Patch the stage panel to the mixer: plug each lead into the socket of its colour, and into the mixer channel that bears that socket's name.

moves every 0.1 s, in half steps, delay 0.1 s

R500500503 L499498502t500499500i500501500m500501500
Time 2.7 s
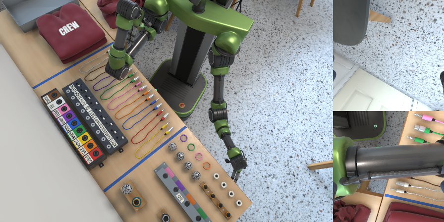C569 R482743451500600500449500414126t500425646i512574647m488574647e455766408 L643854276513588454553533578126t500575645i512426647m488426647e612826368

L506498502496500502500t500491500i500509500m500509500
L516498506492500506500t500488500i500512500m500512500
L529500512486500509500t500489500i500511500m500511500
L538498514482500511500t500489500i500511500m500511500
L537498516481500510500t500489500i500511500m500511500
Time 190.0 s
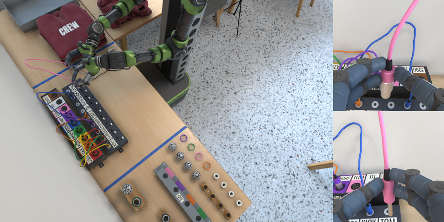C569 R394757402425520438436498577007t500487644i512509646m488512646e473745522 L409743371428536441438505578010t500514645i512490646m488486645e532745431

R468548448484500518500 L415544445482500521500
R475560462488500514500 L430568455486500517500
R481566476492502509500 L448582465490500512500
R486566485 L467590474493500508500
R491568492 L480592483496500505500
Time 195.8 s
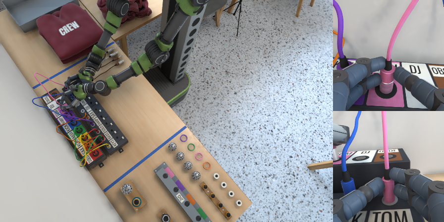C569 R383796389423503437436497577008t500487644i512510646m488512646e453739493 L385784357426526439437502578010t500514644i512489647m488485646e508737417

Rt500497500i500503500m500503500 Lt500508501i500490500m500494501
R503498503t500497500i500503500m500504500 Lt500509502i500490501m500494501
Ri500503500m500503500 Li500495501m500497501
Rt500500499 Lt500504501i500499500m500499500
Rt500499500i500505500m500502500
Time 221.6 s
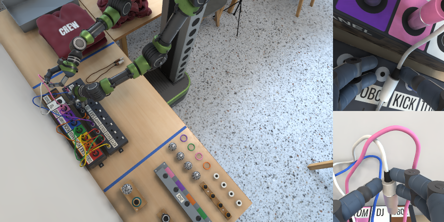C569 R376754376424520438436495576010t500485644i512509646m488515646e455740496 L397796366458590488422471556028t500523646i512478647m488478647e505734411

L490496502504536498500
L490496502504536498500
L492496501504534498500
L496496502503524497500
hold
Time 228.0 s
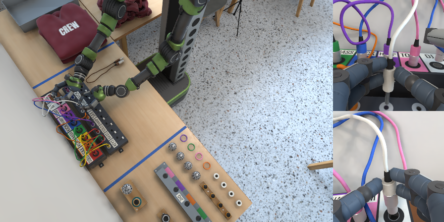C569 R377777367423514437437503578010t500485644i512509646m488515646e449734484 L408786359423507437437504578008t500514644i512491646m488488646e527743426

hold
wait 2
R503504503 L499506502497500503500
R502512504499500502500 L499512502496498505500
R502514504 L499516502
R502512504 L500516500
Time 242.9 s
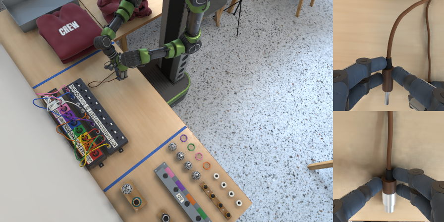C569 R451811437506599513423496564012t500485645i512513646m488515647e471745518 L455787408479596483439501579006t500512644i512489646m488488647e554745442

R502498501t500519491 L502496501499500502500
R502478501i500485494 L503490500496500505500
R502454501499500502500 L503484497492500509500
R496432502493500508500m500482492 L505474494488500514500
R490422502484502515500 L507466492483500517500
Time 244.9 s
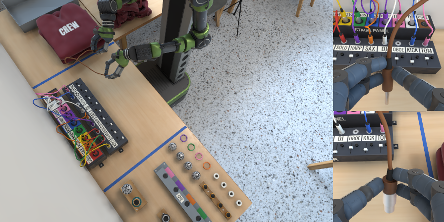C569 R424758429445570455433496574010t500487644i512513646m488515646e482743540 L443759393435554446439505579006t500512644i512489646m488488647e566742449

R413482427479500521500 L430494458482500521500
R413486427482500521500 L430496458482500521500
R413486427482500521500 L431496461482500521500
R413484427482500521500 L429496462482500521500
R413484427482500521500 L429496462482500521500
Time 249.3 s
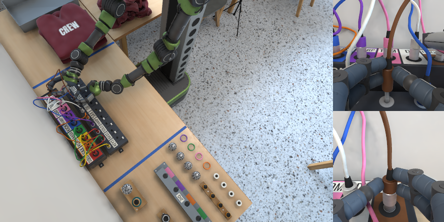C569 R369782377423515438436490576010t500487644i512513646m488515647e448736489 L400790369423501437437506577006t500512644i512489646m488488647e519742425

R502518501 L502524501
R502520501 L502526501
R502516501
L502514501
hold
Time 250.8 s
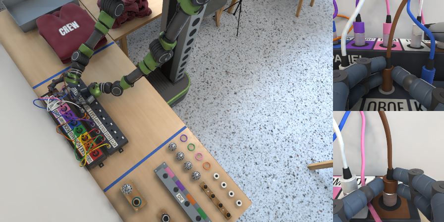C569 R369785377423514437436490576010t500487644i512513646m488516647e446734486 L399796369423503437437506577006t500512644i512489646m488487647e513739421

hold
hold
hold
R502508504501500498500 L503510503
R502502504499500502500 L503502503t500486494i500512495m500514495
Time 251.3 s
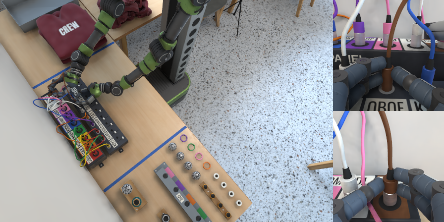C569 R369785377424516438436490576010t500487644i512513646m488516647e446734486 L399796369423503437437506577006t500512644i512489646m488487647e513739421

R503498503t500512494i500490496m500488495 L503500503t500495498i500504498m500505498
Rt500500499i500500499m500498498 L503498503t500501500i500499500m500499500
R503498503t500492501i500507501m500505500 Lt500502500i500498500m500498500
Rt500491501i500508501m500505500 Lt500503500i500497500m500497500
Rt500491502i500508501m500505501 Lt500504500i500496500m500496500
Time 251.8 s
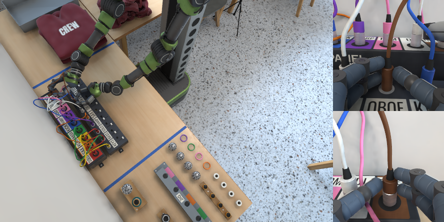C569 R369785377423515437436490576017t500483645i512516646m488518646e447735487 L399796369423505437437506577011t500514645i512487647m488485647e516741423

Rt500493501i500504500m500502500 Lt500506501i500494500
Ri500501500 Lt500504501
Li500497500m500499499
Rt500499500 Lt500501500
R503496503 L503498500
Rt500501500 Lt500501500
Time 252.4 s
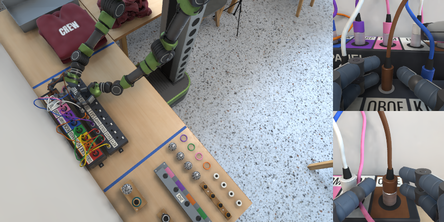C569 R369785377423515437436490576029t500475646i512521647m488521646e447735488 L400796369423505437437506577021t500519645i512481647m488481647e516741423

L504496501
Rt500501500
Rt500501500
hold
hold
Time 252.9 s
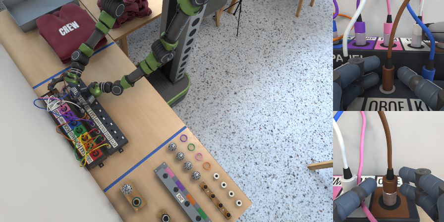C569 R370784378423515437436490576027t500477646i512521647m488521646e447736488 L400796369423505437437506577022t500520645i512481647m488481646e516741423

R517492514 L514496512
R535484530 L527492524
R553476546 L542488540
R565464556t500501500 L552480547
R573452569 L562470554
R573444577t500496500i500504500m500504500 L568460556t500505500i500496500m500495500
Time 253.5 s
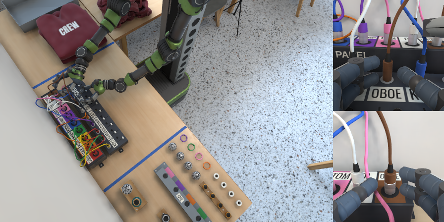C569 R377781383423515437436490576027t500478646i512521647m488521646e456741498 L406794375423505437437506577022t500520645i512481647m488481646e526744429

R570444587500500497500t500487500i500512500m500513500 L572450554501500498500t500513500i500487500m500487500
R562450599500502494500t500483500i500516500m500516500 L574442549505500497500t500518500i500482500m500482500
R554460608499502492500m500513500 L578434538510500495500
R546468614499502489500 L579430528512498492500
R544472617501502487500 L579426521515498489500
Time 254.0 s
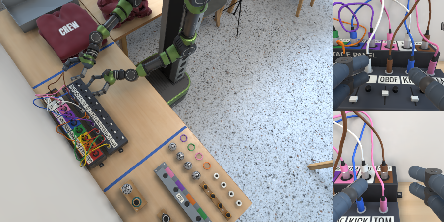C569 R392770402424518438436491576055t500463646i512535647m488535647e472745521 L422784385423509437437505578053t500536645i512466647m488466647e549745440

R542476616501502487500 L578426514516498490500
R541478612499502489500 L573430513516498490500
R536480605499502489500 L566438510515498489500
R530482587499502492500 L553450509512498492500
R523486565500502494500 L540462506509500492500
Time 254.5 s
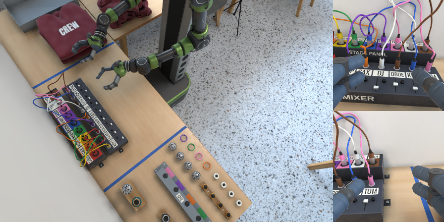C569 R402765427425525439436498577060t500461646i512538647m488538647e488742540 L438769388425523438437501577059t500539645i512463647m488463646e566742450

R514492539500502497500 L524478505505500497500
hold
hold
hold
hold
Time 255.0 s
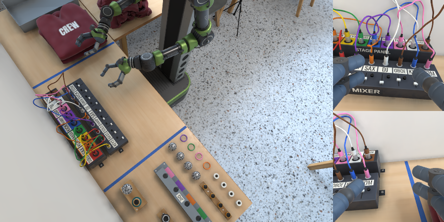C569 R406764436425527439437500578060t500461646i512538647m488538647e495740546 L444764389426527439437500577059t500539645i512463647m488463646e570740453

hold
R500500500
L497500500
hold
hold
R500500500
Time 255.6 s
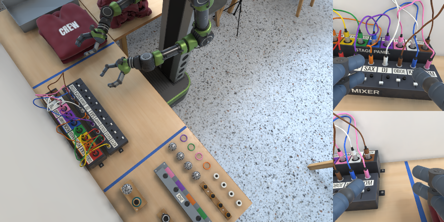C569 R406764436425527439437500578060t500461646i512538647m488538647e494740546 L443764389426527439437500577059t500539645i512463647m488463646e570740453

hold
hold
hold
hold
hold
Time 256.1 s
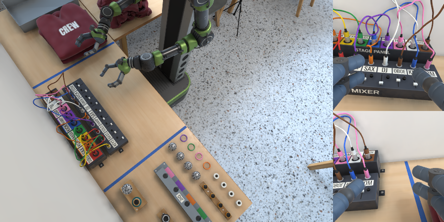C569 R405764435425527439437500578060t500461646i512538647m488538647e494740546 L443764389426527439437500577059t500539645i512463647m488463646e570740453

hold
hold
hold
hold
hold
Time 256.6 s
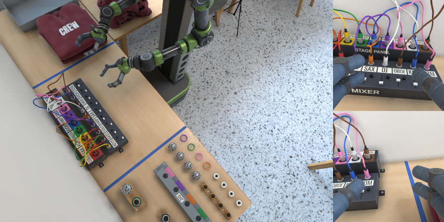C569 R405764435425527439437500578060t500461646i512538647m488538647e494740546 L443764389426527439437500577059t500539645i512463647m488463646e570740453

done
